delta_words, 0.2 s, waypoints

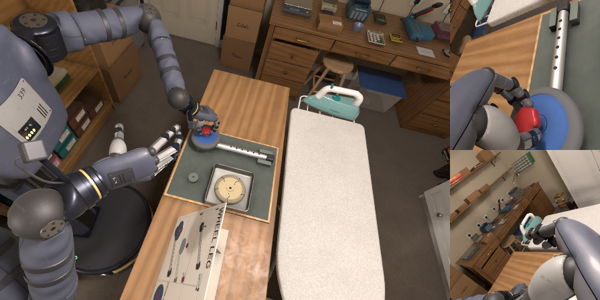R -113 398 296, 5 27 96, 100 -7 -4, 96, tips 15 -12 123, 21 106 124, 4 106 125, -13 107 122, -28 104 102. L 12 776 595, -1 100 0, -94 -1 -35, 28, tips 16 -26 124, 23 -68 125, 6 -70 125, -10 -40 60, -21 -39 54. Camera 888, 10 83 54, 99 -11 0

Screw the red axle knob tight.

R right 0 tipaway 0 L left 1 away 2 cw 26 close 15t502466486i498518495m499519493r500499498l500500499
